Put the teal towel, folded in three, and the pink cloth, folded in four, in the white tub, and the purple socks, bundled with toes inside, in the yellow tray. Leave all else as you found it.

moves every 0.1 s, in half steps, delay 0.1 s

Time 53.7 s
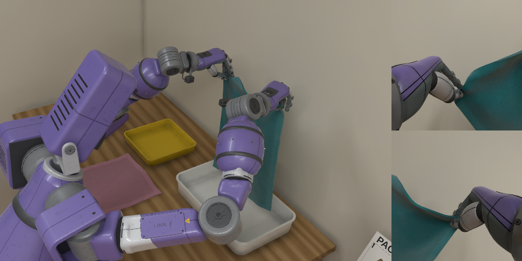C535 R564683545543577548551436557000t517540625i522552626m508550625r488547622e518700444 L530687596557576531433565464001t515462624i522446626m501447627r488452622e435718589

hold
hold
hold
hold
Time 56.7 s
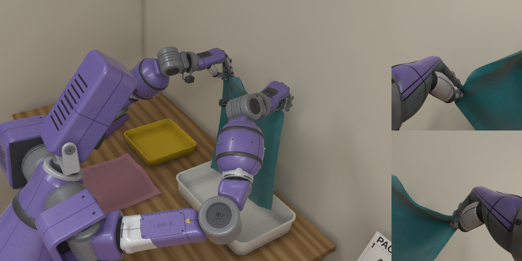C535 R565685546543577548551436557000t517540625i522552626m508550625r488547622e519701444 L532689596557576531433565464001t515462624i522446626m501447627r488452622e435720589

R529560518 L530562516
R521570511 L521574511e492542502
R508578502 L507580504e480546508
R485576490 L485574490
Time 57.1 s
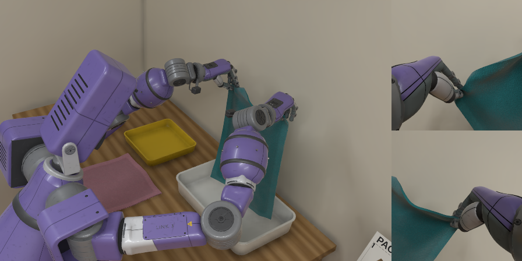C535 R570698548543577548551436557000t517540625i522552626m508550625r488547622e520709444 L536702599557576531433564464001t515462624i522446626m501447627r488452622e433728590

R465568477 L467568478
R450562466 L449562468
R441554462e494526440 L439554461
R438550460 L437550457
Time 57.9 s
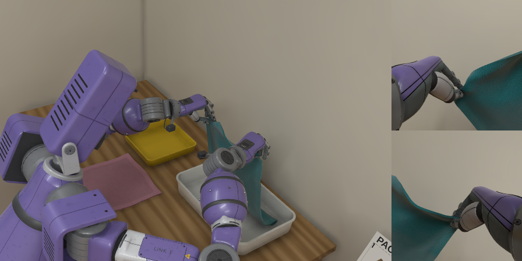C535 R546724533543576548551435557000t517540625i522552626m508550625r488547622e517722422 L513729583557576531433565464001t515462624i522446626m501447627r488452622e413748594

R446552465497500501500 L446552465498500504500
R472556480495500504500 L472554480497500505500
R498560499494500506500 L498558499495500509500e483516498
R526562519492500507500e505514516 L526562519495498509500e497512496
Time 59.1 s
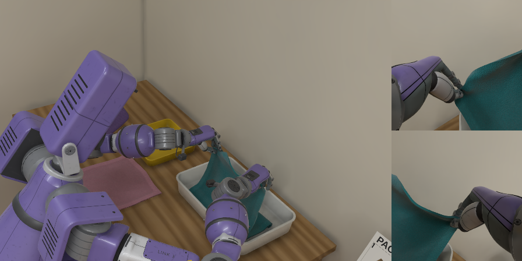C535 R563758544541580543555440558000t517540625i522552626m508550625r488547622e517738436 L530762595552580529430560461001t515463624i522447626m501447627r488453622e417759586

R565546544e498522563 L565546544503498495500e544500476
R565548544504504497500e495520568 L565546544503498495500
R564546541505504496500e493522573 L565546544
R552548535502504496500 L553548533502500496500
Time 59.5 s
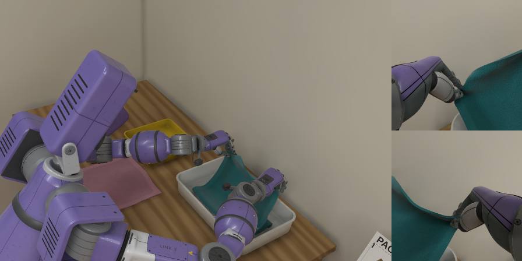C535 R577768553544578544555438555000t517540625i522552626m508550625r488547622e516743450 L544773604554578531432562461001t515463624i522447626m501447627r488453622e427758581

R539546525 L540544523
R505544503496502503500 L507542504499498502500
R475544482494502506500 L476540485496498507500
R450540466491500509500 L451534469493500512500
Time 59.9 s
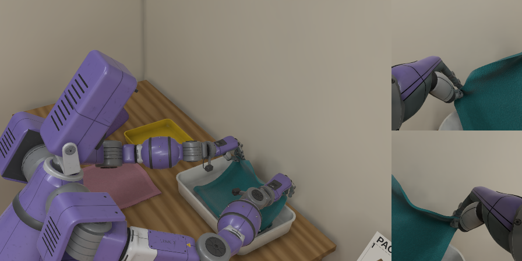C535 R582778556544579542557439555000t517540625i522552626m508550625r488547622e514747454 L549783607553579531432562461001t515463624i522447626m501447627r488453622e430761577

R436536459489496512500 L439528461491502513500
R433532455486494513500 L437524457490502515500
R431532454485494515500e505486444 L439520458491502518500e453504525
R430532453485494515500e503484447 L437520457490502519500
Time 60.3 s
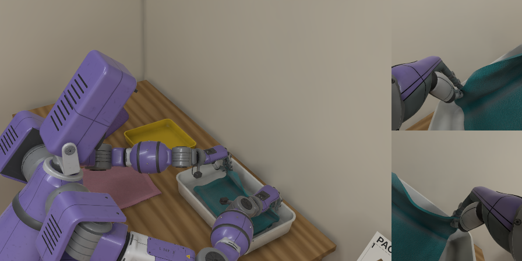C535 R568786547536586536560449562000t517540624i522552626m508550625r488547622e514747442 L536789599545586525425552458001t515463625i522447626m501447627r488453622e419764581

R432532457485494515500e501486455 L438522460490502519500
R439538461484494517500 L443528463490502519500
R449540468485496515500 L453534468490502519500
R466536479487498511500 L470530480492500514500
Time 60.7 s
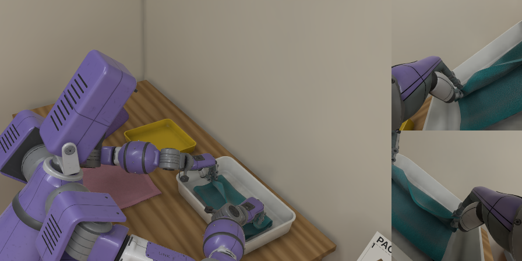C535 R554794538525593528562462569000t517540624i522552626m508550625r488547622e514745434 L522795590533593518419538456001t515463625i522447626m501447626r488453622e412765584

R480528487491498509500 L482526488494500511500
R492514494 L492514494
L498504499
hold
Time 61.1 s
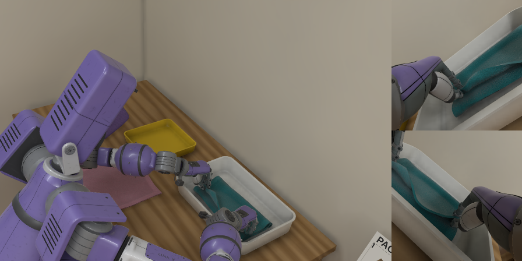C535 R550799535520595523563469571000t517540624i522552626m508550625r488547622e514746433 L519799587528595515416531455001t515463625i522447626m501447626r488453622e411766584

hold
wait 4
R498502499497500501500 L496502500498500504500
R499504497495500504500 L490504497497500505500
R499502497494500506500 L488504498496500507500
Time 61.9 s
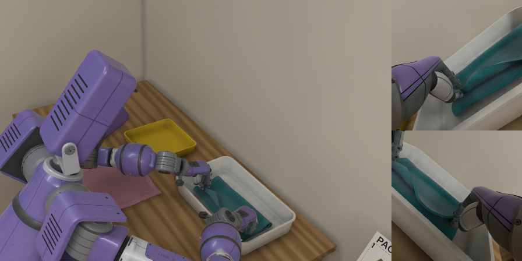C535 R550800535520595522563470572000t517540624i522552626m508550625r488547622e514745433 L518799587526595514416530455001t515463625i522447626m501447626r488453622e410765584

R497502496495500504500 L489504499496500507500t505460479m504514493
Rt502527486i497482492m497494496r500504500 L494502499t503470486i498516492m503508495r499496500
Rt499506496i499500498m498505499r500511500 Lt501491496i499497499m503496498r499486501
Rt498490500i499512500m498514500r500516501 Lt499506499i499486500m502488499r500484500
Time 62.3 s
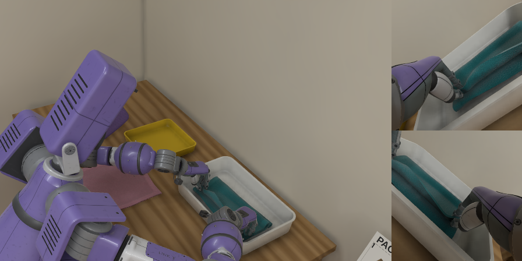C535 R549800534517596520564474572000t517540624i523552626m506550625r488549622e515744434 L516800587523597512415526454001t516463625i524448626m502447626r487451622e410765584

Rt498487500i499514499m499514500r500511500 Lt498510500i497487499m502488499r501489500
Rt499485501i498513498m498514500r500509500 Lt498512501i497489499m501490500r501492499
Rt500493500i499506499m499506500 Lt499507500i499496499m501496500
Rt500498500i499501500m500502500 Lt500501500i499500500
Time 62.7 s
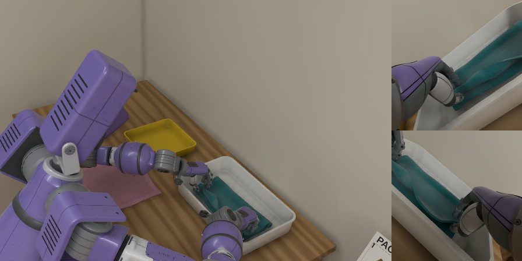C535 R549800534517596520564474572023t515528624i521566625m504566625r488564622e515744434 L516800587523597512415526454024t515472624i521433625m504434625r488436622e410765584

R500500500497500501500i500498501m500499501 Li501502500m500501500
R496498495495500504500t500501501 L495498497497500505500t501497500i500499500m499500500r500502500
R490492493492500507500 L488492496494500511500t501492499i500501500m500501500r500504500
R487480486488500510500t500501500 L480478494492500514500t501487497i500504499m500503499
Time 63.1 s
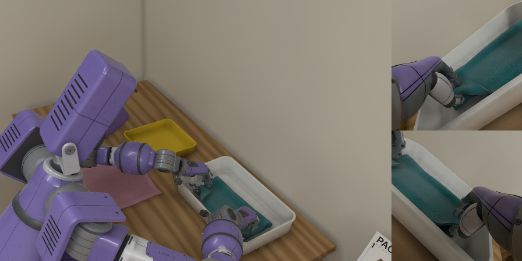C535 R549800533515597517565477573023t515528624i521565625m504566625r487566622e515743434 L515800586520597511414523454023t515471624i521434625m504434625r488435621e410764585

R484464480486500513500t500498500i500503500m500503500r500503500 L474464493492500516500t501487497i500506499r500502500
R482442474487500511500t500492500i500509500m500508500r500509500e512452486 L471442496492500514500t500498499i500501500m500499500r500497500
R481426472491500509500t500488500i500512500m500511500r500511500e510448478 L468424496494502511500t499514502i500491501m500491501r500489500e497460528
R476424464494500506500i500509500r500509500 L454424496496506507500t499523503i500485501m500487501r500486500
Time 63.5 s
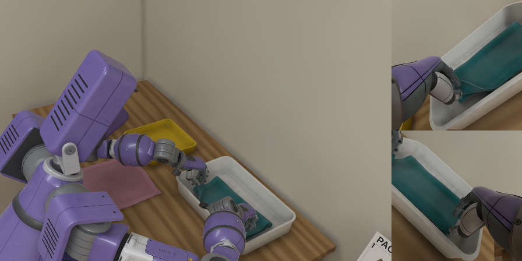C535 R545790529508599509566488574032t515524625i521571626m504571626r487571622e517734431 L509790585510599506413512453010t516461622i521437624m504435624r488436621e410758590

R470430454496500503500 L439430495498512504500t499520502r500488500
R459450444 L424450493499518502500i500493500m500494500
R455466440 L417466494499520502500t500505500
R463480451 L430480495499516502500
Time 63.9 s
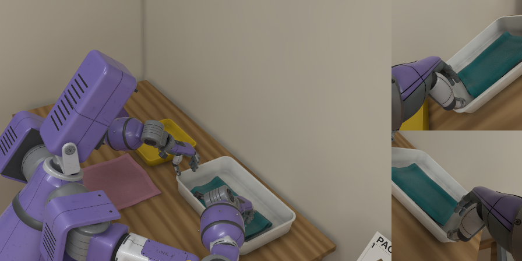C535 R537777518506600507566491574046t515516624i521577626m504577626r487577622e515728419 L495777584509600504408509462044t515482624i521423625m504423625r488423622e397751596

R477490467 L453488495499512502500
R490496485 L478494499
L493498501
hold
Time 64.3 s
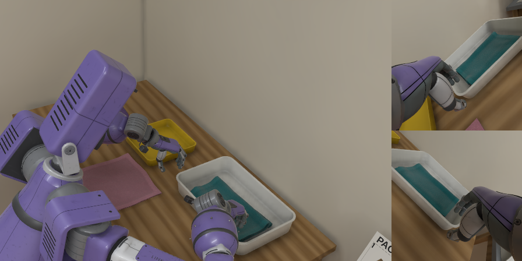C535 R533775512506600507566491574046t515516624i521577626m504577626r487578622e513727414 L486774583508600503405509469046t515483624i521423625m504423625r488422622e390749597

hold
B499501500
B498503500
B496507500
B493512500
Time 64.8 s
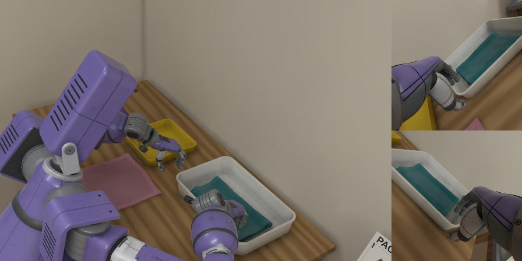C535 R532775512506600507566491574046t515516624i521577626m504577626r487578622e512727415 L485774583508600503405508468046t515483624i521423625m504423625r488422622e389749598

B491516500
B489519500
B487522500
B485525500
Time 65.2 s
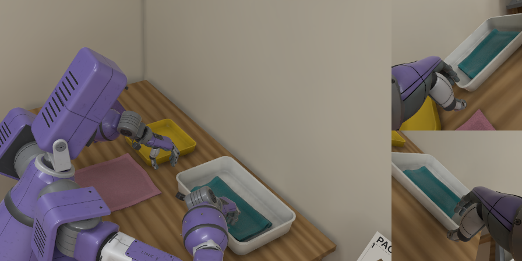C535 R523775517506600507566491574046t515516624i521577626m504577626r487578622e504727419 L477775588508600503405508468046t515483624i521423625m504423625r488422622e380749602

B484528500
B483530500
B481533500
B480535500
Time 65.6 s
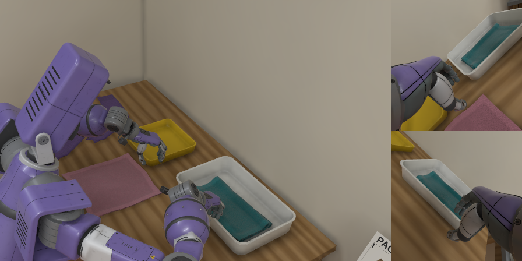C535 R510775524506600507566491574046t515516624i521577626m504577626r487578622e490727426 L463775595508600503405508468046t515483624i521423625m504423625r488422622e367749609

B479536500
B478538500
B478538500
B478538500
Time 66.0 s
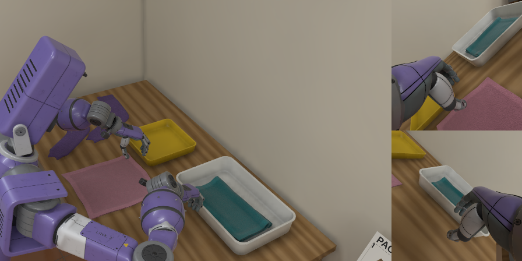C535 R495775531506600507566491574046t515516624i521577626m504577626r487578622e473727435 L448774602508600503405508468046t515483624i521423625m504423625r488422622e350749618

B478538500
B478537500
B479536500
B479536500
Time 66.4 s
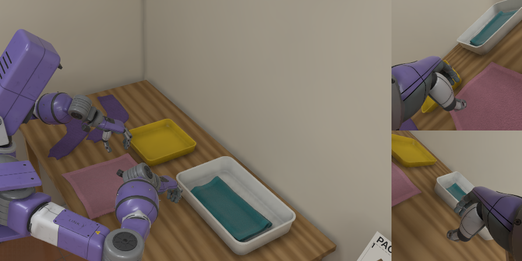C535 R478775540506600507566491574046t515516624i521577626m504577626r487578622e456727443 L431775611508600503405508468046t515483624i521423625m504423625r488422622e333749626

B481534500
B482532500
B483530500
B484527500
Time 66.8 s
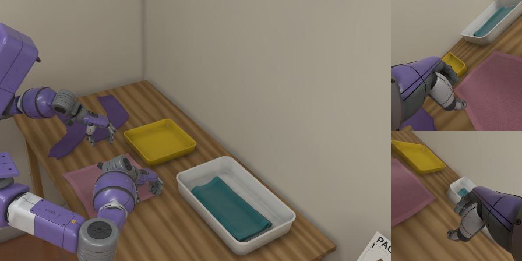C535 R463775547506600506566491574046t515516624i521577626m504577626r487578622e442727451 L416775619508600503405508468046t515483624i521423625m504423625r488422622e319749633

B485524500
B488520500
B490518500
B492514500
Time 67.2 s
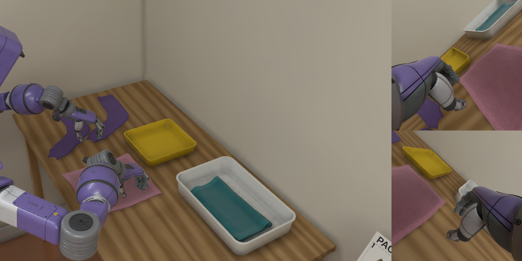C535 R451775553506600507566491574046t515516624i521577626m504577626r487578622e432727455 L405774624508600503405508468046t515483624i521423625m504423625r488422622e309749638

B494510500
B496506500
hold
hold
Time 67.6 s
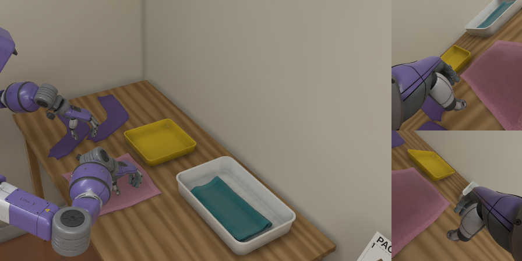C535 R448775554506600507566491574046t515516624i521577626m504577626r487578622e429727457 L401774626508600503405508468046t515483624i521423625m504423625r488422622e306749640

hold
E498507
E493523
E489539
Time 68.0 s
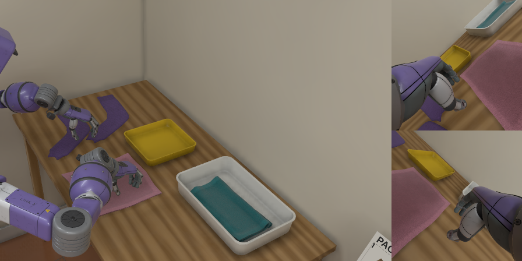C535 R448775554506600507566491574046t515516624i521577626m504577626r487578622e429727457 L402775625508600503405508468046t515483624i521423625m504423625r488422622e306749640

E488541
hold
hold
hold
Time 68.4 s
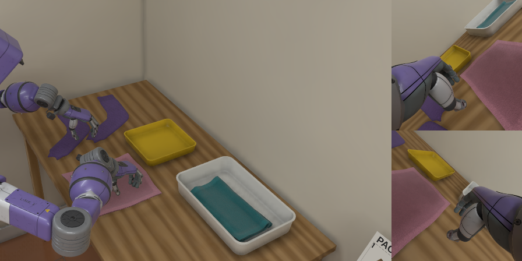C535 R448775554506600507566491574046t515516624i521577626m504577626r487578622e429727457 L402775625508600503405508468046t515483624i521423625m504423625r488422622e306749640

hold
hold
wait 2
R498512510499504502500 L507512499499496502500
R496526522499510502500 L516526494499492502500
